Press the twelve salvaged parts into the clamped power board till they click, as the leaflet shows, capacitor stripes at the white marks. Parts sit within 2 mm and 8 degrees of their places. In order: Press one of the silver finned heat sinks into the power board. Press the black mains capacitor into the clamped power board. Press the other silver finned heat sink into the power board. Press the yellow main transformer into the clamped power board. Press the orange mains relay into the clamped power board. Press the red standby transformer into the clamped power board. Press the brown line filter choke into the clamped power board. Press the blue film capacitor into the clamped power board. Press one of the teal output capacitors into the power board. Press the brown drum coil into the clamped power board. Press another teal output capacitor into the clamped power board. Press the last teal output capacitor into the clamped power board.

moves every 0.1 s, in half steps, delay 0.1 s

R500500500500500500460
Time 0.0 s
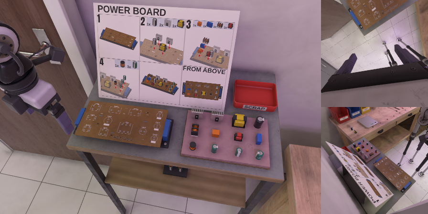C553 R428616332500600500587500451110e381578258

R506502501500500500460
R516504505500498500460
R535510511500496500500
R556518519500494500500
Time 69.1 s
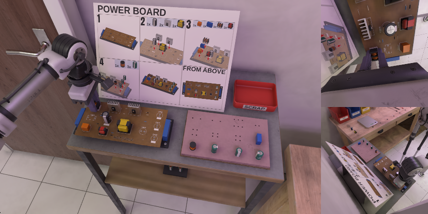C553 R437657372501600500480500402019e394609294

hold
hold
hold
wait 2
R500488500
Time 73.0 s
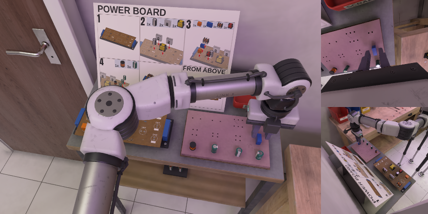C553 R558656341500600500598500481025e470598322

R498524499
R500524500500500500475
R500518500
R500508500
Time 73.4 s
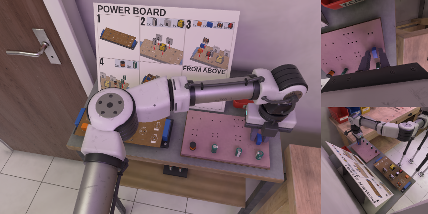C553 R558660341500600500598500481025e470600323

R500502500
hold
hold
hold
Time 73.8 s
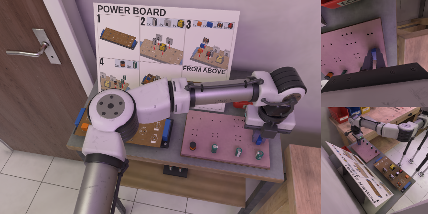C553 R558662341500600500598500481011e470601323

hold
R500488500
R500470500500502500500e499482497
R493446500500506500500e496468495
R482426503500512500500e487462495
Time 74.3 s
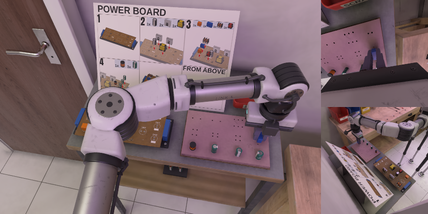C553 R558657341500600500598500480011e470599323

R458418508497520501500e462462494
R433426512499526502500
R412450516500532500500
R399474518500536500500e409494493
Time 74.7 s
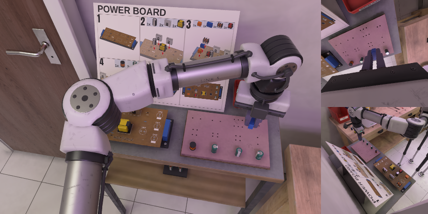C553 R547641343500600500593500464011e462591322

R394490519497538501500e405500489
R392494518499538502500e405506484
R392498518500538500500e407510481
R391498520500538500500e410512476
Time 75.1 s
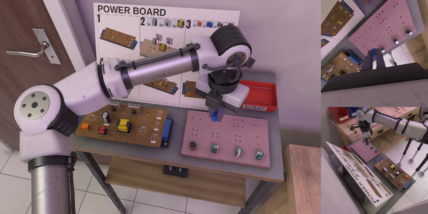C553 R523638347501600500579499439011e441591319

R391498520499538502500e415514471
R392498518499538502500e421512468
R392498518500538500500e422514464
R392498518500538500500e425516461
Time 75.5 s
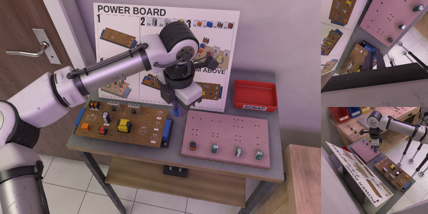C553 R500638351501600500558499418011e422594313

R391498520500540500500e431518460
R391498520500540500500e436508456
R392498518500538500500e441486450
R392498518501538503500e449486452
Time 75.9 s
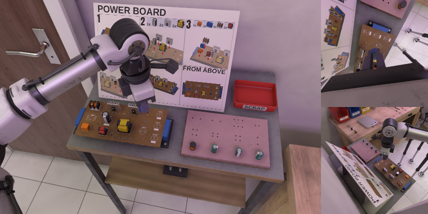C553 R476637355502600500531499405011e406597304

R391498520502538501500e453498454
R391500520500538500500
R391508520500538500500
R397522519500538500500e466524467
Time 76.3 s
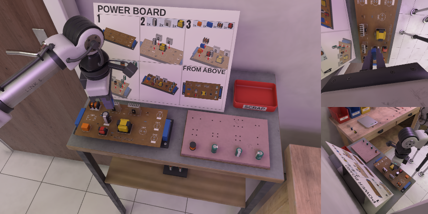C553 R452637359502600500503500400011e395597293

R419544516502530501500e474524473
R444558509501522503500
R469552505499514502500
R489534503500506500500
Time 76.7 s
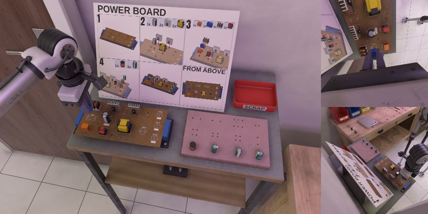C553 R436647361501600499482499402011e389603287

R500516500
hold
R500500500
hold
R500504500500502500500
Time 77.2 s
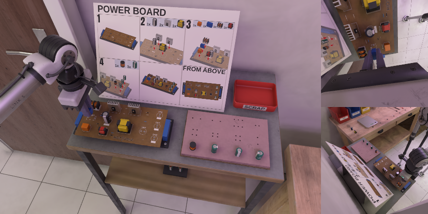C553 R435650362501600499481500402011e388606287

R500516500
R500528500
R501524498
R501516498
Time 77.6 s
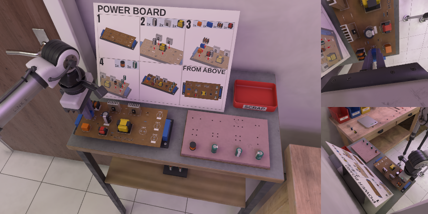C553 R435654362501600499480500402011e388608287

R500510500
R500510500
hold
R500508500
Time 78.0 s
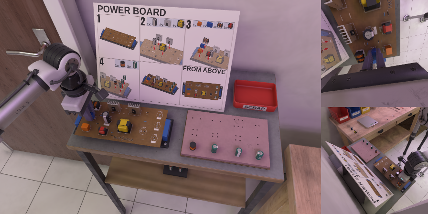C553 R435656362501600500480500402011e388609287

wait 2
R502500501501500503500
R502494501
R502496501501500503500
R500502500e500494500
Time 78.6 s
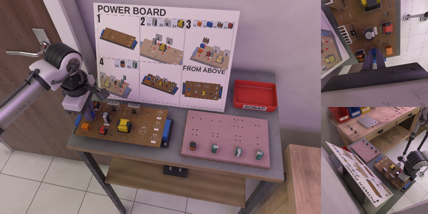C553 R436655362500600500480500402011e388609287

R500508500e500496500
R499510502
hold
R500502500
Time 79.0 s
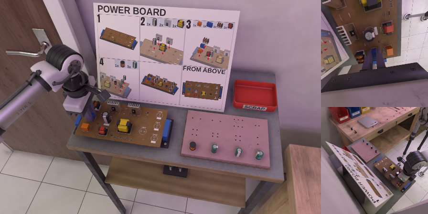C553 R435657362499600500480500402011e388608287

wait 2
R500508500
R500514500
R500518500
R500522500
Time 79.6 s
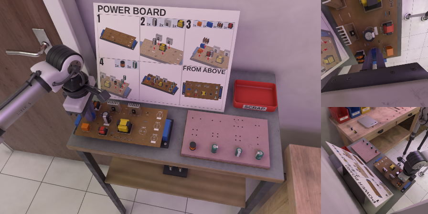C553 R436657362499600501480501402011e388609287

hold
hold
R500508500
R500498500
R500496500
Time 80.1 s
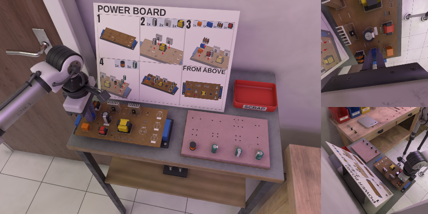C553 R435657362499600501480500402011e388609287

hold
hold
R500496500499500502510
R500498500499500502509
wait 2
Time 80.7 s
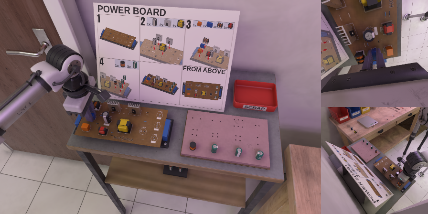C553 R435657362499600500480500402011e388609287

hold
hold
hold
hold
R500490500
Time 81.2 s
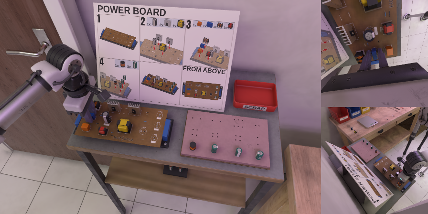C553 R435657362499600500480500402020e388609287

R503476499
R516456496e505470503
R533442491501500498510
R559448481
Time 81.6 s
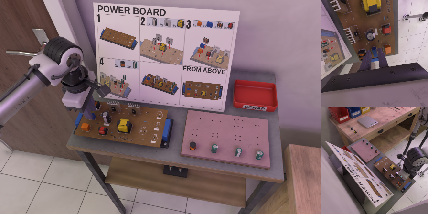C553 R438650361499600500480500402020e389605288

R584464475
R598484471e531484534
R600494470e534484536
R600498470e538488538
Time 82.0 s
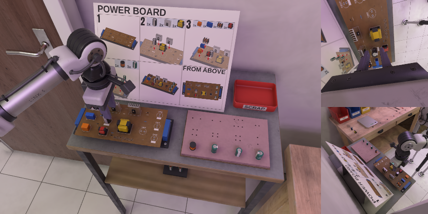C553 R456643356499600500480500402030e394601293

R602500471e543492541
R602502471e548496544
R600500470e551496544
R600500470e555492541
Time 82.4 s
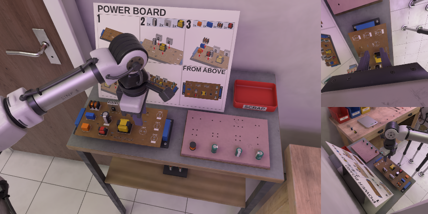C553 R479643350499600500480500402030e403599301

R600500470e564488542
R600500470498500499500e565490540
R600500470e572490539
R600500470e576492537
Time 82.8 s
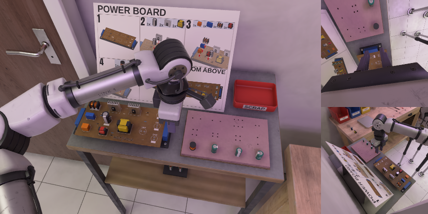C553 R501643343499600500480499402030e417597311

R602500471501500498500e578494534
R602500471e578496529
R600500470e584496526
R599502472e589496522
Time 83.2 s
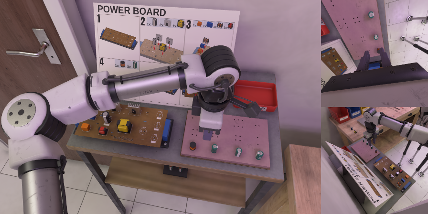C553 R523643337500600500480500402030e434595318

R600504470e588496516
R600508470e588500512
R595516472e586506508
R578534478e569516505
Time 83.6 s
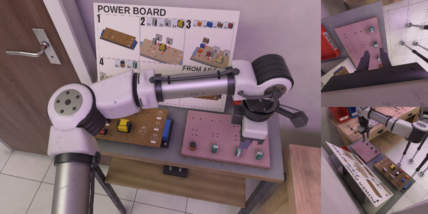C553 R545644331500600500480500402030e454594322

R557546485e549520503
R531542490
R512530495
R503516499
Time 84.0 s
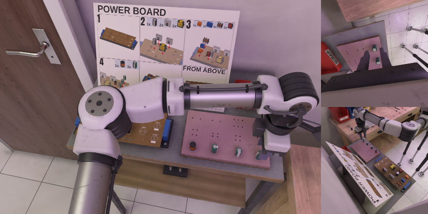C553 R556653328499600500480500402030e467598323

hold
hold
hold
R499512502
R500524500
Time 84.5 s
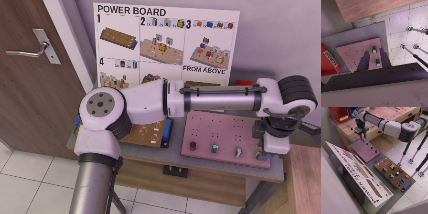C553 R556654328500600500480500402030e467599323

R500530500
R500530500500500500477
R500520500
R500510500
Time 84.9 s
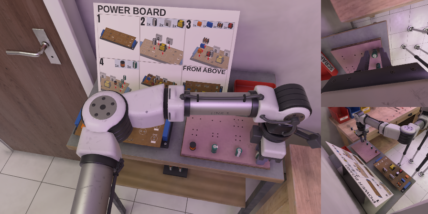C553 R556661328500600500480500402030e467602324

hold
hold
hold
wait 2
R500488500500498500500
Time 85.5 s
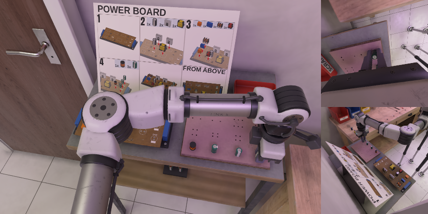C553 R556661328500600500480500402015e467603324

R497472501500496500500e497482498
R489450507500488500500e486470496
R476434514500480500500e475462495
R460442521498470499500e464466495
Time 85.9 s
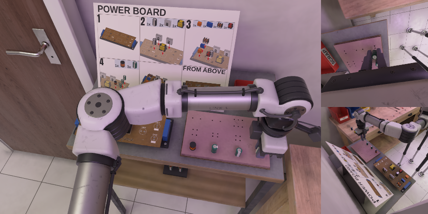C553 R554653329500600500487500401015e465600323

R447458527498464499500
R442474531500462500500
R441486530499462502500
R441494530499462502500
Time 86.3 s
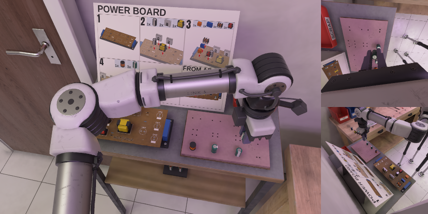C553 R543645335501600500514499401015e455594322

R441496530500462500500e448490490
R441498530500462500500e449488489
R441498530500462500500e451492488
R441498530499462502500e454494487
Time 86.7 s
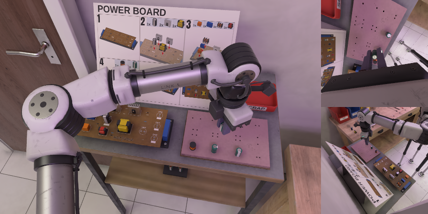C553 R530644341501600500542499409015e444593320

R440498532499462502500e457494487
R440498532500462500500
R441498530500462500500
R442498531502462501500
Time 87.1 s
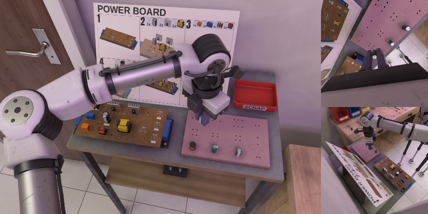C553 R516644348501600499566499425015e434592317

R442498531502462501500e463492483
R441498530499462502500e464490482
R440500532500462500500e466494483
R440504532500462500500e465502484
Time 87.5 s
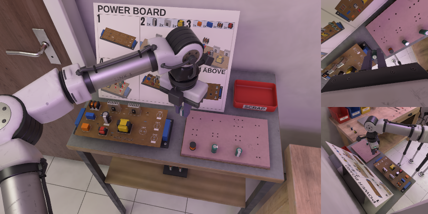C553 R503643355500600500585500448015e425591314

R441508530500464500500e468500484
R447516527500466500500
R455524525500470500500
R469528517499478502500
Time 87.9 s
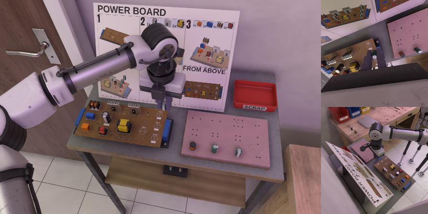C553 R491646361501600500596499472015e418591310

R484526507500488500500
hold
R500504500
hold
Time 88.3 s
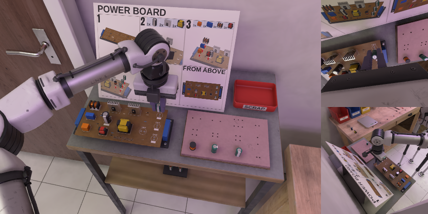C553 R488650363501600500598499480015e416594309

R500502500
hold
hold
R500514500
R500530500
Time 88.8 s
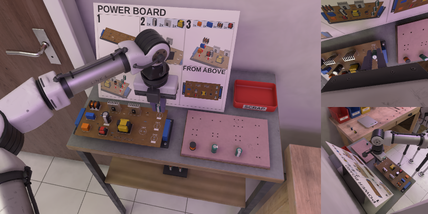C553 R488650363501600500598499480015e416594310

R500526500
R500514500
R500510500e502498501
R500512500
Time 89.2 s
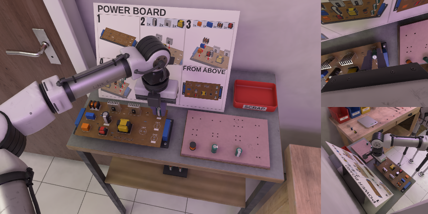C553 R488655363501600500598499480015e415596310

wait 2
R500502500
hold
R500504500
R500508500
R500514500
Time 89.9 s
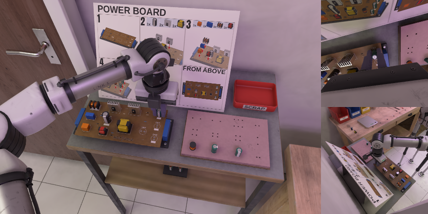C553 R488657363501600500598499480015e415596310

R500518500
R500522500
R500522500
R500520500
R500510500
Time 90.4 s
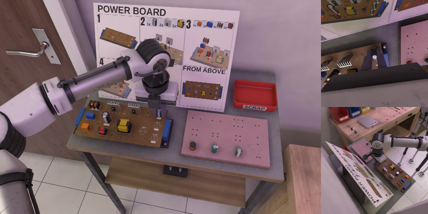C553 R488657363501600500598499480015e416597310

R500498500
R500496500
hold
hold
R500498500500498500510
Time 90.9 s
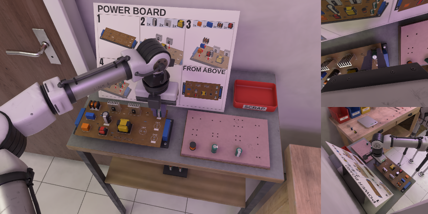C553 R488657363501600500598499480015e415597310

R500498500500498500509
hold
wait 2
R500502500
hold
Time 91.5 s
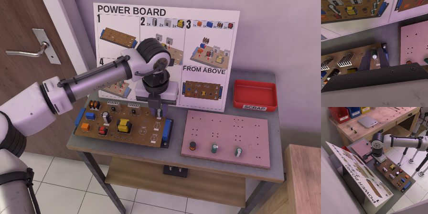C553 R488656363501600500598499481024e415597310

hold
hold
R500490500
R501476498
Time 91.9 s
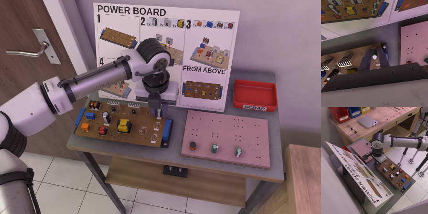C553 R488657363501600500598499481024e415597310

R503456495e505472496
R509440489500500500508e507464495
R530440469e511466497
R549454448e516468500
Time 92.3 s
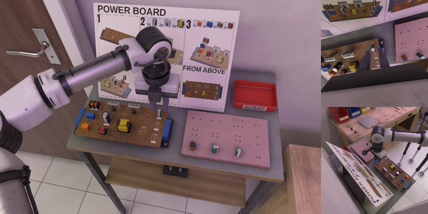C553 R490646361501600500598499481024e416592309

R560476433
R566496427
R565518429
R558536436e524504514
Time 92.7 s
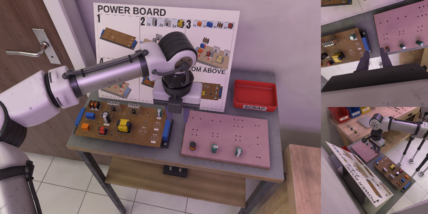C553 R503642346500600500598500481032e420587310

R542550452e522508513
R526556471
R513546486
R506530494
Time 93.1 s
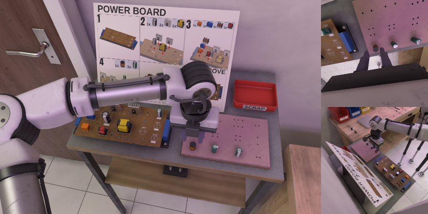C553 R511653337500600500598500481032e425589313

R501514498
hold
hold
R500510500
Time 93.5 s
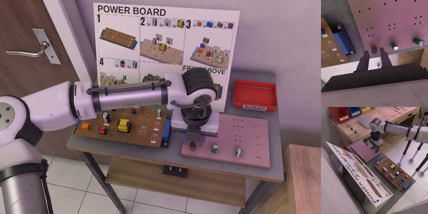C553 R512656337500600500598500481032e425592314

R501520498
R501526498
R500526500500500500477
R500518500
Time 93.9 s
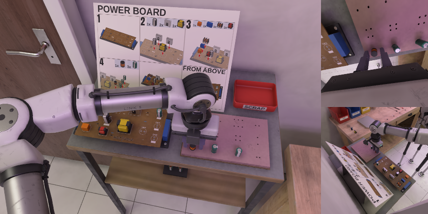C553 R512660337501600500598499481032e425594314

R500508500
hold
hold
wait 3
R500488500e499488497
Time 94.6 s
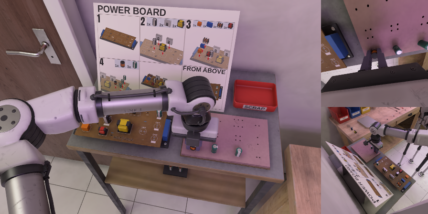C553 R512662337501600500598499481017e425595315

R497472501e499480495
R488448505e488474489
R473432510e481468482
R444440521e459476471
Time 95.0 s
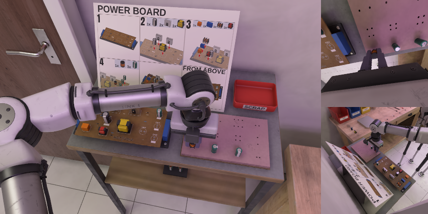C553 R511655337501600500598499481017e424591313

R416460530e439490462
R398480536e430500457
R396496536e435506457
R405510533e444510461
